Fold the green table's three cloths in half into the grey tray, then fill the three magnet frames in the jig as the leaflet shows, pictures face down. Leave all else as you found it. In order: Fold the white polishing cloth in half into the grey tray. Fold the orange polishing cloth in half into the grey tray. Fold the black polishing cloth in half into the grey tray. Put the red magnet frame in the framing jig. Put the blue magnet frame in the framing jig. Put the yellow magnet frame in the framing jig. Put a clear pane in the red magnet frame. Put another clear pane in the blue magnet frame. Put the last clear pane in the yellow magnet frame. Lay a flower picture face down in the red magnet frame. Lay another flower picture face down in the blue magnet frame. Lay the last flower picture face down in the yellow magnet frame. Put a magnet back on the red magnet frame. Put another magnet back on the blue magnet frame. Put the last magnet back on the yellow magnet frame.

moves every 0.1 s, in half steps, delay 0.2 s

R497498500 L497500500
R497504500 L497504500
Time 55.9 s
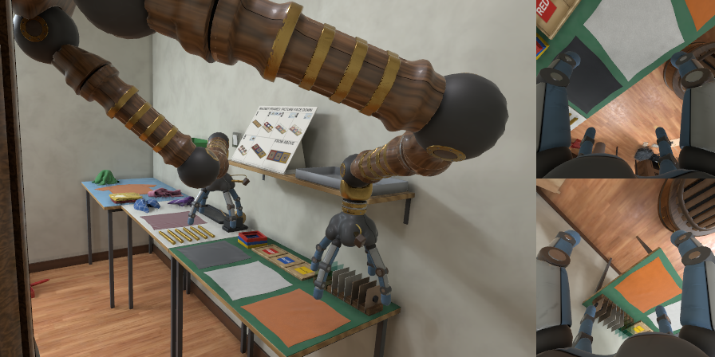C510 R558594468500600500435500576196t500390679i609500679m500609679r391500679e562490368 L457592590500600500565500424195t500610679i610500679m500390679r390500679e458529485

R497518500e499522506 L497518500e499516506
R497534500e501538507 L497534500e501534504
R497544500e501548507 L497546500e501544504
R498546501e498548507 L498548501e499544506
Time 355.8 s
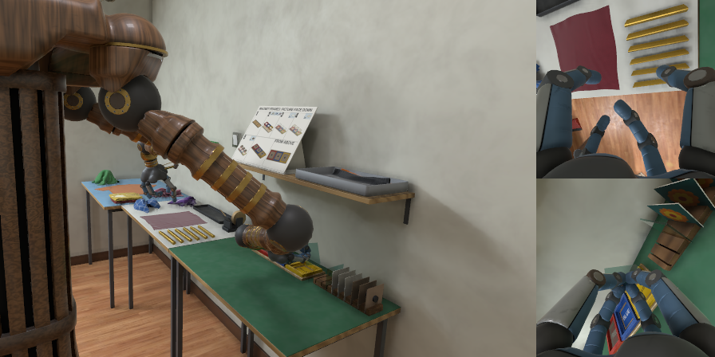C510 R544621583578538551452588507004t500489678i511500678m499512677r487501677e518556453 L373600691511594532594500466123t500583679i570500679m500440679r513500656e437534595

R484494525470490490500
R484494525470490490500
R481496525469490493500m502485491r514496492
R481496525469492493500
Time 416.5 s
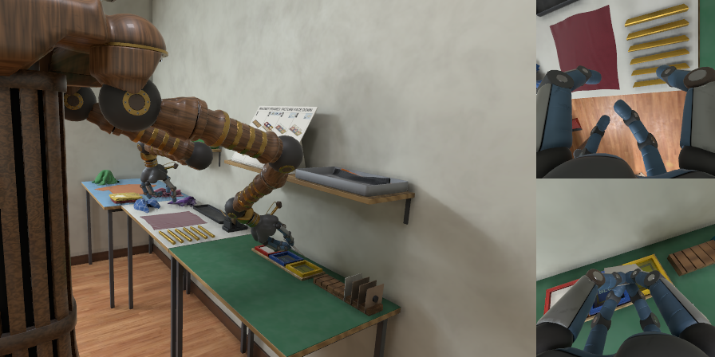C510 R528623612577558526482560422003t500489678i511499679m500511678r489500678e511520519 L372600691511594532594500466123t500583679i570500679m500440679r513500656e437534595

R478520540489496499500
R485516527494496499500
R491512515
R496506505
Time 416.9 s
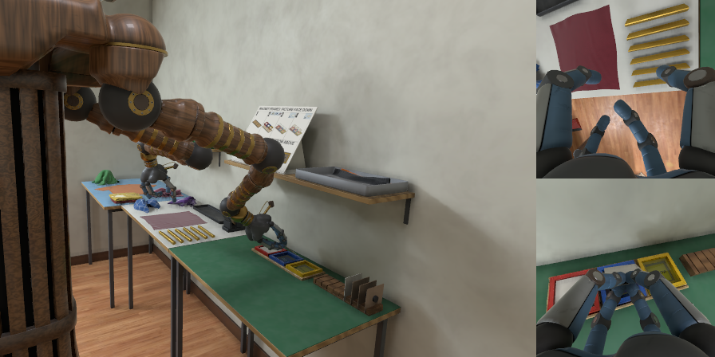C510 R522628622577559522486551415003t500489678i511499679m500511678r489500678e501524529 L372601691512594532594500466123t500583679i570500679m500440679r513500656e437534595

hold
hold
R500498497
hold
hold
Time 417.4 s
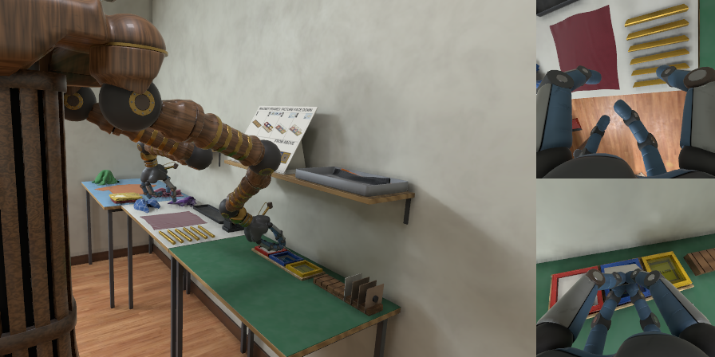C510 R522629623577559523486551415003t500489678i511499679m500511678r489500678e500525529 L372601691512594532594500466123t500583679i570500679m500440679r513500656e437534595

hold
hold
hold
R502498496
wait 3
R500496497
hold
R502500496
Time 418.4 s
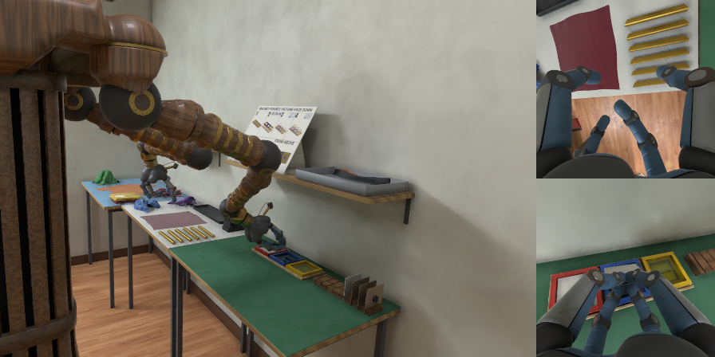C510 R522629623577559523486551415003t500489678i511499679m500511678r489500678e500525529 L372601691512594532594500466123t500583679i570500679m500440679r513500656e437534595

R500504497
R500504497
R500502497
R500502497
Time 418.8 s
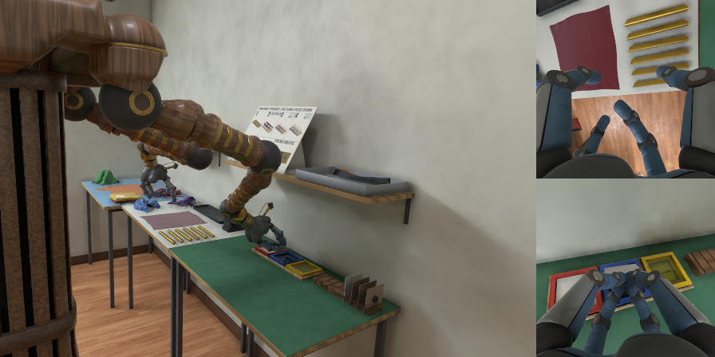C510 R523630623577559523486551415003t500489678i511499679m500511678r489500678e500525529 L372601691512594532594500466123t500583679i570500679m500440679r513500656e437534595

R500502497
R499502496
hold
R501498494
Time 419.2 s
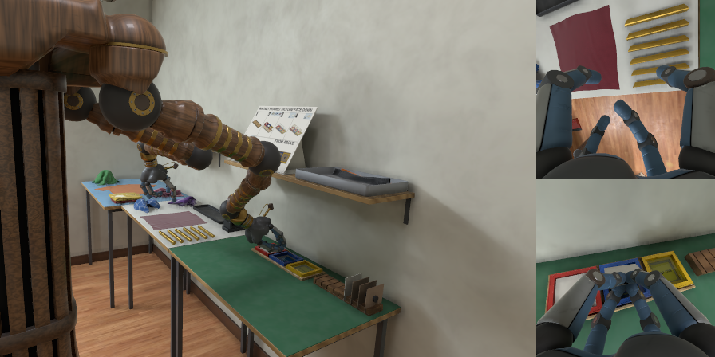C510 R523631623577559523486551415003t500489678i511499679m500511678r489500678e500526529 L372601691512594532594500466123t500583679i570500679m500440679r513500656e437534595

R501498494499500498500
hold
R500500497499498498500
R500500497498498497500i481501488r515499491
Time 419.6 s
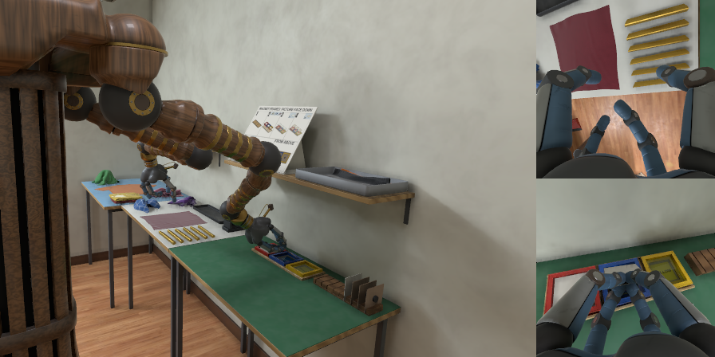C510 R523631622578559523486551415003t500489678i511499679m500511678r489500678e500526529 L372601691512594532594500466123t500583679i570500679m500440679r513500656e437534595

R499502498496498498500
R497502500496498498500
R500502500496498495500
R502502499498498497500
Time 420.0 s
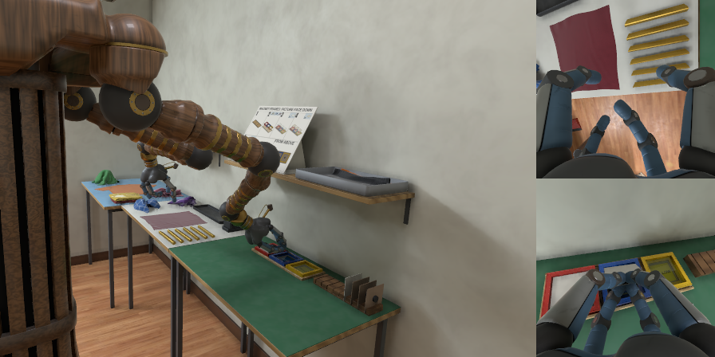C510 R523632622578558523488549414003t500489678i511499679m500511678r489500678e499526530 L372601691512594532594500466123t500583679i570500679m500440679r513500656e437534595

R503502500496498498500
hold
R500498500
hold
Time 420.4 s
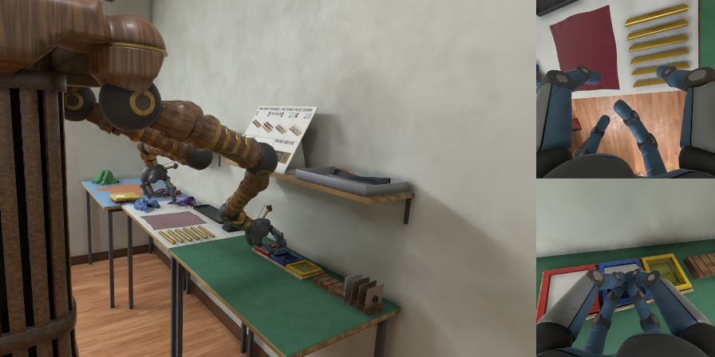C510 R523632623579557522491547412003t500489678i511499679m500511678r489500678e497527531 L372601691512594532594500466123t500583679i570500679m500440679r513500656e437534595

hold
R500498497
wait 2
Rt500505498i490500495m501492496r508500496
Rt500499500i499500500m500499500r501500500
Ri501500500m500501500r499500500
Rt500499499i501500499m500501499r499500499
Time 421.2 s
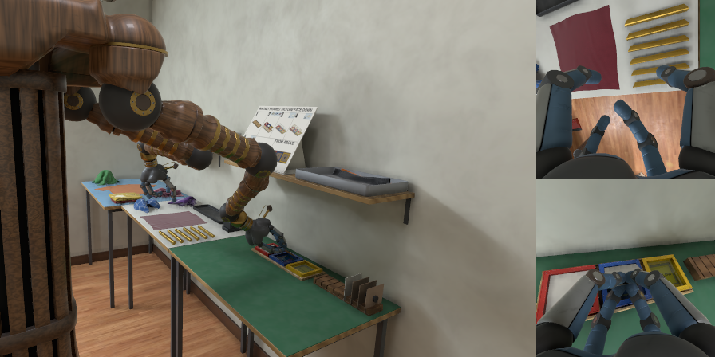C510 R524632623579557522491547412004t500488678i511499679m500511679r488500679e497527531 L372601691512594532594500466123t500583679i570500679m500440679r513500656e437534595

Rt500499499i502501499m500502499r498500499
Rt500498499i502501499m500503499r498500499
Rt500497500i504501500m500504500r496500500
hold
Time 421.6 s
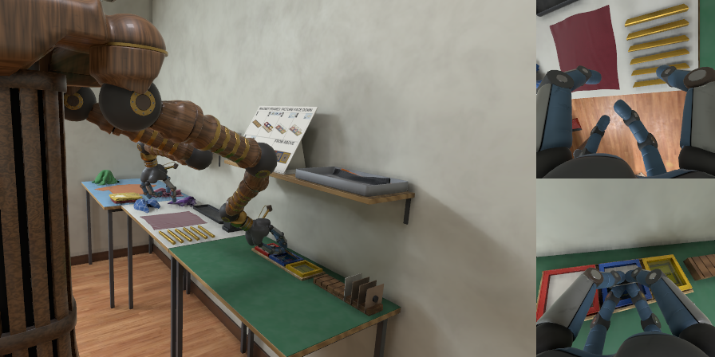C510 R524632623579557522491547412008t500486678i514499679m500513678r486500678e497527531 L372601691512594532594500466123t500583679i570500679m500440679r513500656e437534595

Ri504500501m500503501
Rt500499501r498500501
Rt500499501m500502500
Rt500499501
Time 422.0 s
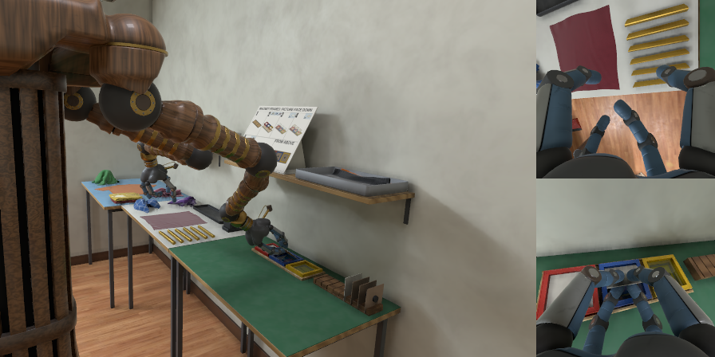C510 R524632623579557522491547412015t500483678i518499679m500517679r483500678e497527531 L372601691512594532594500466123t500583679i570500679m500440679r513500656e437534595

Rt500499500i500501500m500501500
R498498497
R496496495
R496494495
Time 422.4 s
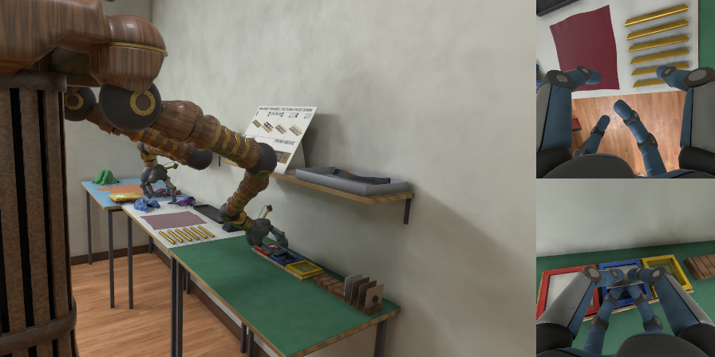C510 R523632623579557522491547412017t500482679i519500679m500518678r482500679e497527531 L372601691512594532594500466123t500583679i570500679m500440679r513500656e437534595

R495494494
R492494493
R491494492
R493494491
